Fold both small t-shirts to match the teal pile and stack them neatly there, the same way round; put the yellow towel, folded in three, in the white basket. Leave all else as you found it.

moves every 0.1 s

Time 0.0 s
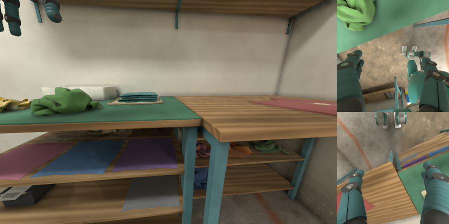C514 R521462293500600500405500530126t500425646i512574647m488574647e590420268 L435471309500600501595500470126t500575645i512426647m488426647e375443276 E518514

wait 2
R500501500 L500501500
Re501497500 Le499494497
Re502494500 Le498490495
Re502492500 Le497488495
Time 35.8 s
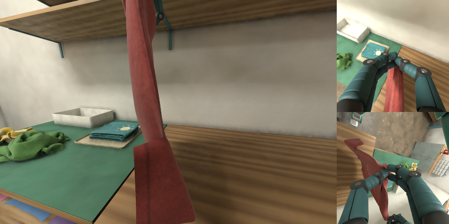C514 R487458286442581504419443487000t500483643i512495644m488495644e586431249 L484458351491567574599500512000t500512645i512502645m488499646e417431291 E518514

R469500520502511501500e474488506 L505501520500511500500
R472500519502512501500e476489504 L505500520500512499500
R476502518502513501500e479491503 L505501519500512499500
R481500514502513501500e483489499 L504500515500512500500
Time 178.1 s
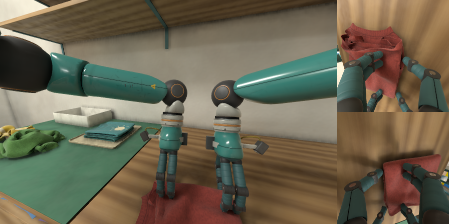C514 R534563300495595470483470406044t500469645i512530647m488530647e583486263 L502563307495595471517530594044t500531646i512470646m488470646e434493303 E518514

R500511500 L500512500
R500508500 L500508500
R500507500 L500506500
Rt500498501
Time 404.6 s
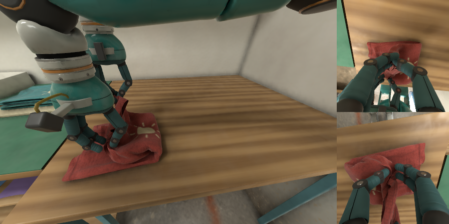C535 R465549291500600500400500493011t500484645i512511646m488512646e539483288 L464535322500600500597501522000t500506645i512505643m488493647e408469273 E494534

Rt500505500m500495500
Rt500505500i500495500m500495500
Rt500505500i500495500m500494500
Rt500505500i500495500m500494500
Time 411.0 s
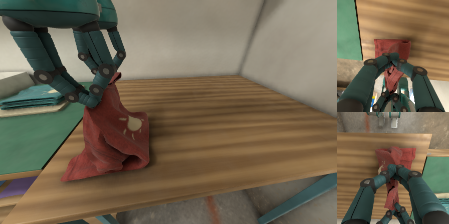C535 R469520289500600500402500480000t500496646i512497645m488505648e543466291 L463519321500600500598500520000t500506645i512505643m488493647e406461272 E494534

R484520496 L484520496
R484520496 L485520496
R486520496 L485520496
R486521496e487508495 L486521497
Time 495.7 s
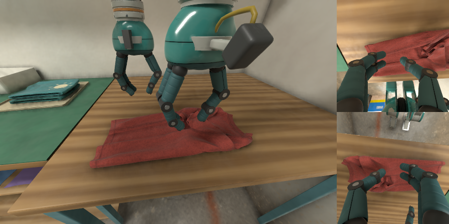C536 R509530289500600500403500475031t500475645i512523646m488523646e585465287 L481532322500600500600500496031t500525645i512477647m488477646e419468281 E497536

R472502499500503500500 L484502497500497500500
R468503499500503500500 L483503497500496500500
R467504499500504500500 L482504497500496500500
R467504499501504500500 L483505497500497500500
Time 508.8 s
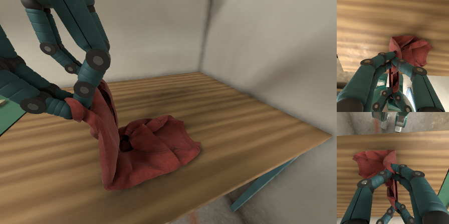C536 R473514275500600500407500463000t500491645i512502646m488503646e546456289 L462514303500600500593500536000t500505644i512496646m488497646e395458269 E497536

R487500490500497500500 L485500489499497500500 B507494485
R489500491 L487500490499498500500 B505495487
R492499493500498500500 L490499492500498500500 B504496490
R494500494 L492500494 B503497492
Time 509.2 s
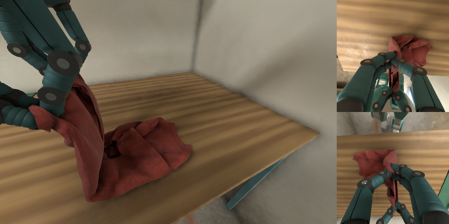C536 R468514271500600500408500460000t500491645i512502646m488503646e541456288 L456514299500600500592500540000t500505644i512496646m488497646e390457264 E497536

R496500496500499500500 L495500496500499500500 B503498495
L497500498
R499500500
hold
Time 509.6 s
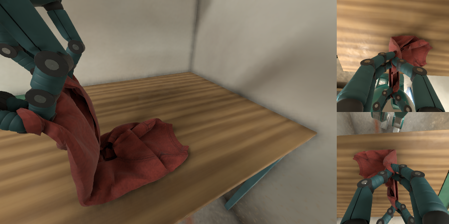C536 R467514271500600500409500460000t500491645i512502646m488503646e540456287 L455514298500600500591500541000t500505644i512496646m488497646e388457263 E497536

hold
hold
hold
E503500
E517500
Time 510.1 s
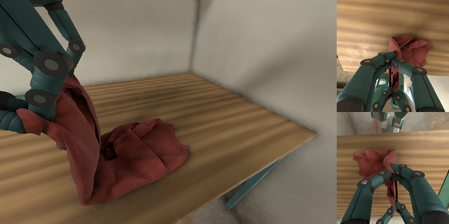C536 R467514271500600500408500460000t500491645i512502646m488503646e540456287 L455514298500600500592500540000t500505644i512496646m488497646e388457264 E497536

E534500
E543500
E533500
hold
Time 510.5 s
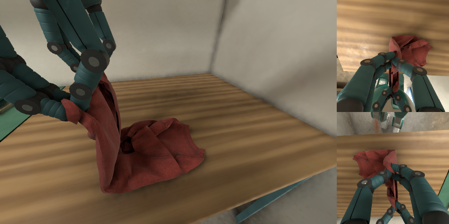C536 R474514275500600500403500474000t500491645i512502646m488503646e549456281 L466514304500600500597500526000t500505644i512496646m488497646e395457280 E506536

hold
hold
hold
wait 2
R504500501 L503500501
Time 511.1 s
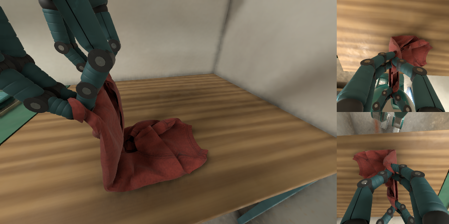C536 R475514276500600500403500476000t500491645i512502646m488503646e550456280 L468514305500600500597500524000t500505644i512496646m488497646e396457282 E507536

R508500503 L508500503
R513501505 L513501504
R516501505 L516502505
R520503506 L519503507
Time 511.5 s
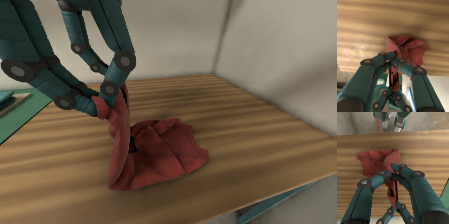C536 R481514277500600500403500476000t500491645i512502646m488503646e555456280 L473514307500600500597500524000t500505644i512496646m488497646e401457284 E507536

R522504507 L522503508
R523505507 L523505507
R522505507500499500500 L522506507
R521506506 L520507507
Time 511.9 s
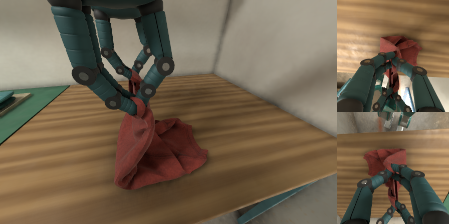C536 R491516281500600500403500475000t500491645i512502646m488503646e564458280 L483516310500600500597500525000t500505644i512496646m488497646e410459289 E507536

R520508505 L519507506
R518510505 L519510505
R517513504 L518513504501499500500
R517516504 L517517504
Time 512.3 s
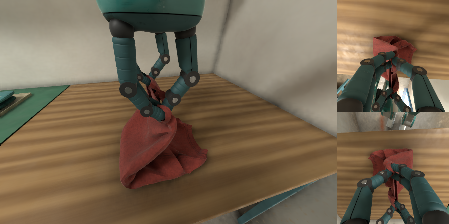C536 R498521283500600500403500475000t500491645i512502646m488503646e572461279 L491521312500600500597500525000t500505644i512496646m488497646e418462292 E507536

R517518504 L516518504
R516519504 L515519504
R515519503 L515519504
R514519503 L515519504
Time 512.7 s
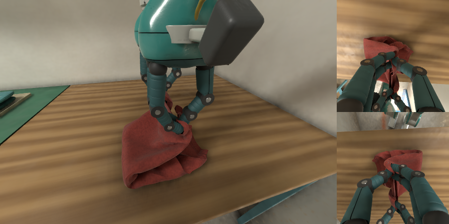C536 R505529284500600500403500475000t500491645i512502646m488503646e579465278 L498529314500600500597500525000t500505644i512496646m488497646e424467293 E507536

R515519503 L515519504
R515519504 L514519504
R513519503 L513519503
R511517502 L512517502
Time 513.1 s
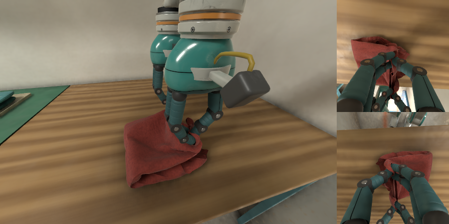C536 R511538286500600500403500475000t500491645i512502646m488503646e584470276 L504538315500600500597500525000t500505644i512496646m488497646e431471294 E507536

R509515502 L510515502
R507512502e506503498 L507511502
R505508501e504501498 L504508501
R503503501e502500499 L502504500
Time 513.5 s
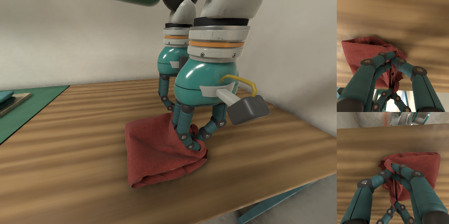C536 R514542286500600500403500475000t500491645i512502646m488503646e587472275 L506542316500600500597500525000t500505644i512496646m488497646e435474294 E507536

L501501500
hold
hold
hold
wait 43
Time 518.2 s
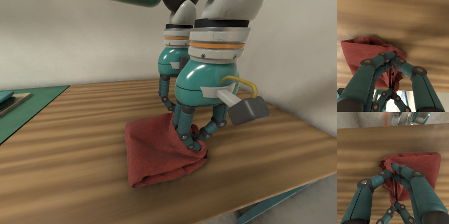C536 R514542286500600500403500475000t500491645i512502646m488503646e587472275 L506542316500600500597500525000t500505644i512496646m488497646e435474294 E507536

R501502500500500501500 L501502500500500501500
R502504500 L502504501
R503506500499500502500 L503506501500500502500
R503507501499500503500 L503507501500500503500
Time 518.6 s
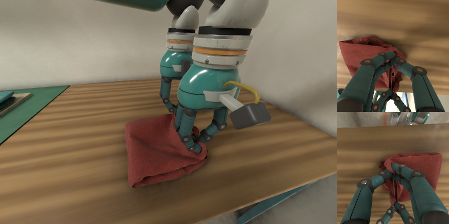C536 R515544286498600500403498475000t500491645i512502646m488503646e588473274 L507544316498600500597502525000t500505644i512496646m488497646e437475294 E507536

R505509501500500504500 L504509500500500504500
R506511501500500505500 L504511501500500505500
R506512501500500505500 L505511501500500505500
R505511501500500505500 L505511501500500505500
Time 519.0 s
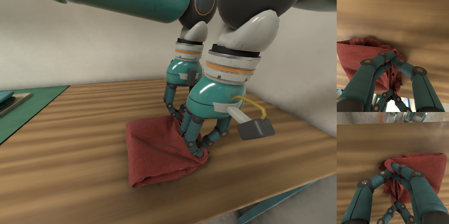C536 R517549287491600500404491475000t500491645i512502646m488503646e593477271 L509548316491600500596509525000t500505644i512497646m488497646e443477294 E507536

R504510501500500504500 L504510501500500504500
R504508501500500503500 L504508500500500503500
R503506501500500503500 L503506500500500503500
R502504500 L502505501
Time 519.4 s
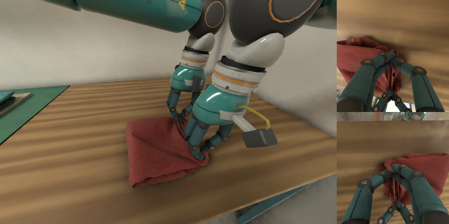C536 R518552287486599500404486475000t500491645i512502646m488503646e597479269 L510552317486599500596514525000t500504644i512497646m488497646e448478293 E507536

R501503500500500501500
hold
hold
hold
R501500500t500525485i500483490m500482490 L501500500t500478486i500518490m500517490
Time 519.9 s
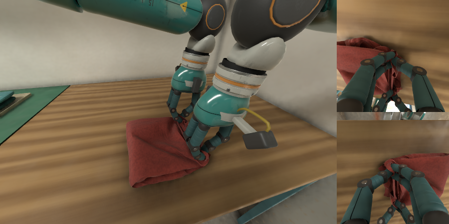C536 R519552287486599500404486475000t500491645i512502646m488503646e598480268 L510552317486599500596514525000t500504644i512497646m488497646e449479293 E507536

R502500500500500501500t500511493i500496496m500495496 L503500500500500501500t500492494i500505496m500504496
R503500500t500491499i500515500m500514500 L504500500t500513500i500486500m500486500
R503500501t500481500i500524501m500520500 L503500501t500523502i500480501m500479501
R503500501t500478501i500525501m500525501 L502500501t500526502i500476501m500476501
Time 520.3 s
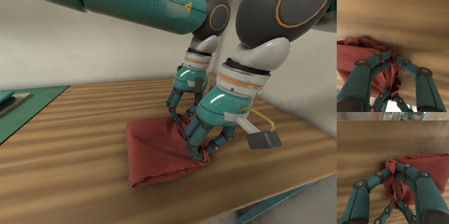C536 R520552288485599500404485475019t500481645i512517646m488516646e599480268 L512552317485599500596515525018t500518645i512484646m488484646e451479293 E507536

R503501501t500485501i500516501m500516501 L503501501500500501500t500516501i500484501m500484501
R503501501500500501500t500495500i500506500m500508500 L504501500t500506500i500493500m500493500
R503500501m500501500 L504500500
R503500501t500501500 L502500501t500499500
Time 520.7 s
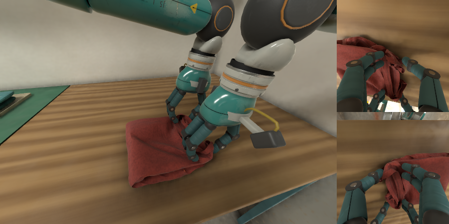C536 R521552288484599500404484475039t500471645i512527646m488527646e600480267 L513552317484599500596516525039t500529645i512473647m488473646e453479292 E507536

R502500501t500502500i500498500m500498500 L502500501499500500500
R502500501499500501500t500505499i500496499m500496499 L503500500499500501500
R503500501t500506499i500495499m500495499 L504500500
R504501501 L503501500
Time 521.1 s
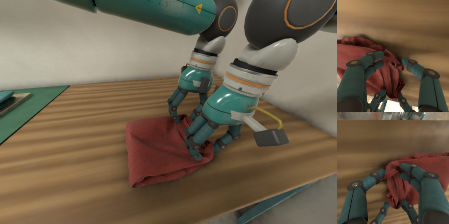C536 R522553288483599499405483475030t500476644i512524646m488523646e601480266 L514552317483599499595517525039t500528645i512473647m488473646e455479292 E507536

R503501500t500502500i500498500m500498500 L502501501
R501500500
Rt500499501 L501500500
hold
Ri500500501
Rm500500501
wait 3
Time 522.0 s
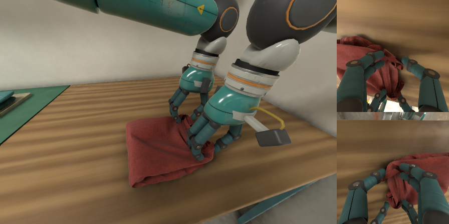C536 R523553288483599499405483475029t500476645i512523647m488522647e602480266 L515553317483599499595517525039t500528645i512473647m488473646e456479292 E507536

R501501500500500502500 L501500500499500502500t500502500i500498500m500498500
R502501500501500504500t500497500i500502500m500503500 L502501499498500503500
R503502500501500506500t500495500i500505500m500506500 L503502499497500505500
R503503501501500507500t500494500i500506500m500506500 L502503500496500506500
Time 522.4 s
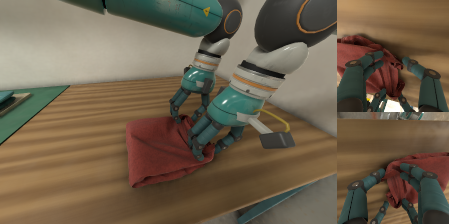C536 R523553289478598500406479475033t500474645i512524647m488525647e605481263 L515553317479598496595521525042t500530645i512471647m488471646e460479291 E507536

R502504501500500505500 L502504499497500504500
R501505501 L501504500499500502500
R500505500500500501500m500501500 L500505500
R500506499 L500506500
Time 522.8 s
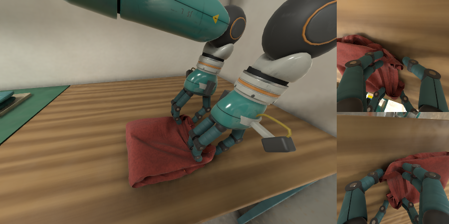C536 R524555289473596500407474475042t500470645i512529647m488528647e607482261 L516555317475597494594526524042t500530645i512471647m488471646e465481289 E507536

R501506500 L500506500
R500506500 L500506500
R499505500 L500506500
R499506499 L500505500
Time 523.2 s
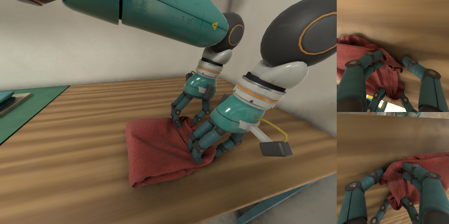C536 R524557289473596500407474475041t500470645i512529647m488529647e607483261 L516557317475597494594526524042t500530645i512471647m488471646e465482289 E507536

R499507499 L499505500
R499507499t500499501 L499506500
R499507499
Rt500498502
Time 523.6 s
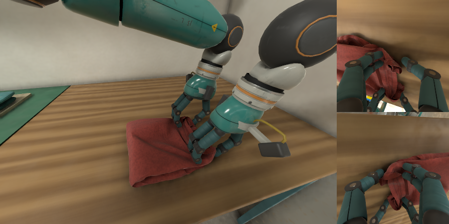C536 R524557289474597501406475475040t500472644i512529647m488529647e606484261 L516558317476597494594525524040t500528644i512471647m488471646e465482289 E507536

Rt500497502 Lt500504502
hold
Rt500496503 Lt500505502
Lt500505502
Rt500495503 Lt500506502
hold
Rt500495502 Lt500507503
hold
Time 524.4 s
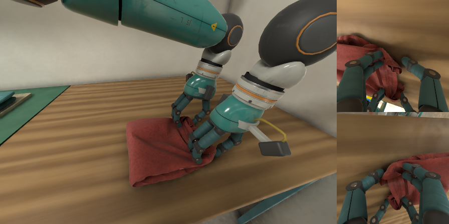C536 R524557289475597501406476475041t500471646i512529647m488529647e606483262 L516557317476597494594525524040t500528645i512471647m488471646e465482289 E507536

Rt500494502
Lt500508502
hold
Rt500494502
Rt500501501i500496500m500496500 Lt500500501i500504500m500503500
R498508499t500504500i500495500m500495500 L497507499499500501500t500496500i500505500m500505500
R497509499499500501500t500505500i500495500m500495500 L496507499t500495500i500505500
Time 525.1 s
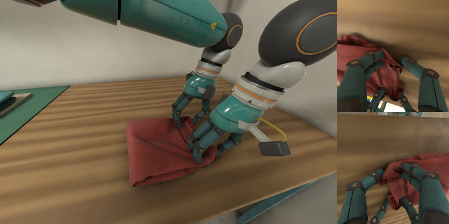C536 R524557289475597501406476475036t500473645i512526647m488525647e606483262 L516557317477597494594524524035t500526645i512474647m488474646e464482289 E507536

R495509498499500502500t500505500i500495500m500495500 L494507499499500502500t500495500i500505500m500505500
R494507498499500504500t500504501i500495500m500495500 L493506499499500504500t500496500i500505500m500505500
R495507498498500506500t500503501i500495500m500495500 L493505499499500505500t500497501i500505500
R496506498498500506500t500502501i500495500m500495500 L494505499498500506500t500497501i500505500m500504500
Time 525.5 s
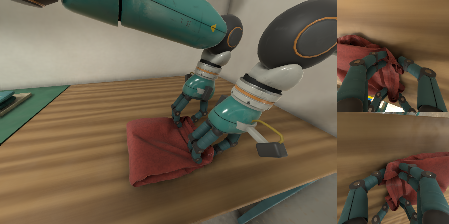C536 R523557289471596500407472475023t500480644i512521647m488520647e606484261 L515558317473596493593528524023t500520644i512480647m488479646e465482289 E507536

R496506498498500505500t500502501i500495500m500495500 L495504499498500505500t500497501i500505500m500504500
R496506498499500504500t500502501i500495500m500495500 L495504499499500504500t500497501i500505500m500504500
R496505498499500503500t500502502i500495500m500495500 L495504499t500497501i500505500m500504500
R496504498t500501502i500494500m500494500 L495503499t500497501i500505500m500504501
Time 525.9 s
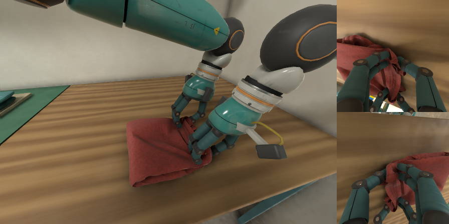C536 R521558289467594499409468475014t500485644i512517647m488515647e607485260 L513558316469595493592531523013t500514645i512485647m488484646e467482288 E507536

R496504498t500502502i500494500m500494500 L495502499t500497501i500505500m500504501
R496504498t500503501i500494500m500494500 L495502499t500496501i500505500m500504501
R496503498t500504501i500494500m500494500 L496502499t500496500i500505500m500505500
R496503498t500504500i500493499m500493499 L497501499t500495500i500506500m500506500
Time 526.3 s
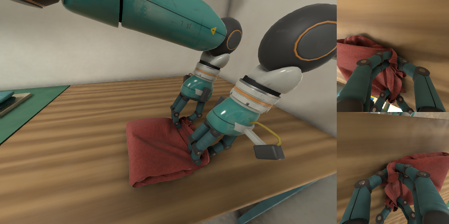C536 R520557288467594499409468475007t500487646i512512648m488510648e607486261 L512558316469595493592532523004t500511646i512490647m488488647e465482288 E507536

Rt500501500i500493499m500493499 Lt500494500i500506500m500506500
Ri500492499m500492499 Li500506500m500506500
L499502500t500498499i500507499m500507499
Ri500495499m500492499 Lt500494498i500505498m500506498
Rt500512495i500491495m500490495 Lt500483491i500513493m500514493
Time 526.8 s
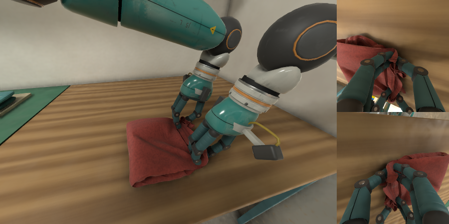C536 R519557288466594499409467475005t500485646i512509648m488506649e606486261 L512557316469595492592532523000t500510647i512494648m488490648e465482289 E507536

Rt500522490i500483492m500483491 L499503500t500473485i500520489m500521489
Rt500530484i500477488m500477486 Lt500470482i500523487m500524487
hold
hold
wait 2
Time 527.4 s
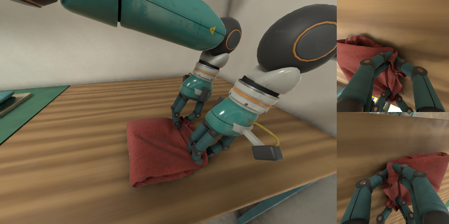C536 R519557288466594499409467475000t500489645i512506646m488506648e606486261 L512558316469595492592532523000t500507646i512495647m488491647e465482289 E507536

R500502499500500498500 L499500499
R500499499500500497500 L499498499500499498500
R500496499501500496500 L499494500501499496500
R499492500501500495500 L499492500501500495500
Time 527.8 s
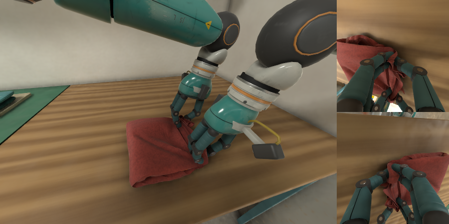C536 R519556288470596500408471475000t500489645i512505646m488506648e605485262 L511556316472596493593528524000t500507646i512495647m488491647e462481290 E507536

R498489499501500493500 L498489500502500494500
R497487499502500492500 L498487499502500493500
R497487499502500492500e488485511 L497487499501500492500
R496487499502500493500 L497487499501500492500
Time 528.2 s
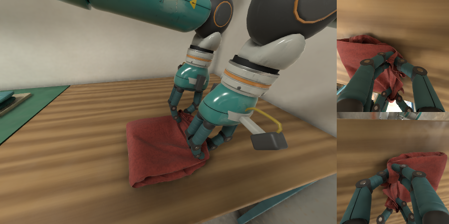C536 R519550287481598502405482474000t500489645i512504646m488506648e601480266 L511550316483598496595518525000t500507646i512495647m488491647e453478292 E507536

R495487499502501493500 L496488499501500493500
R495488499502501493500 L495489498501500493500
R494488499501500493500 L494488498501500493500
R494488498501500494500 L493488498501500494500
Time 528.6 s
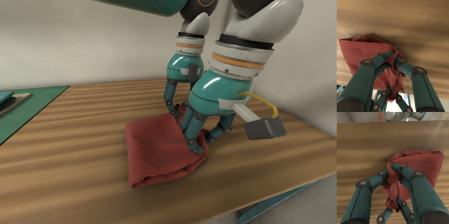C536 R516545287491599505404493474000t500489645i512504646m488506648e595475270 L509545315493600498597507525000t500507646i512495647m488491647e443476294 E507536

R493489498501500494500 L493490498501500495500
R494491498501500495500 L493491498501500495500
R495494499501500496500 L495494498501500496500
R496496499 L496496499
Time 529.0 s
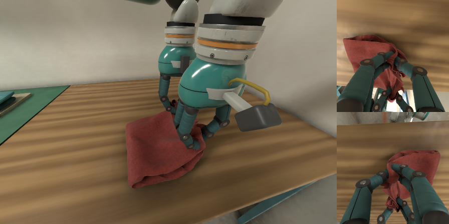C536 R514541286498600507403499475000t500489645i512504646m488506648e589472273 L506541314499600500597501525000t500507646i512495647m488491647e435474294 E507536

R498498499500500499500 L498498500500500499500
hold
hold
hold
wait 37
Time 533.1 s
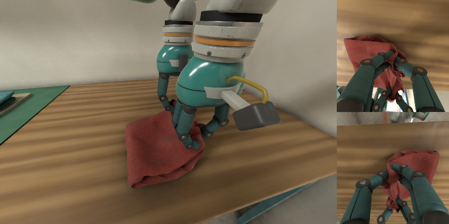C536 R514541286498600507403500475000t500489645i512504646m488506648e588472274 L506541315500600500597500525000t500507646i512495647m488491647e434474294 E507536

hold
R501502500500500501500 L501502500
R503504501500500502500 L503504500500500501500
R505507501500500503500 L505507500499500503500
R505509501499500504500 L505508501499500504500
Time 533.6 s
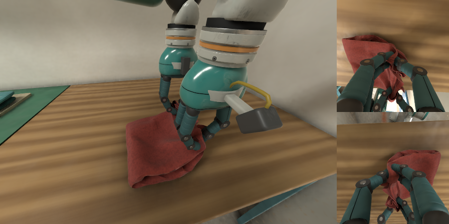C536 R515542287495600507403497475000t500489645i512504646m488506648e591473273 L507542315498600499597502525000t500507646i512495647m488491647e437474294 E507536

R506511501499500505500 L506510502498500504500
R506513502499500505500 L506512502498500504500
R506514501500500506500 L506513501498500505500
R505514501500500506500 L505513501498500505500
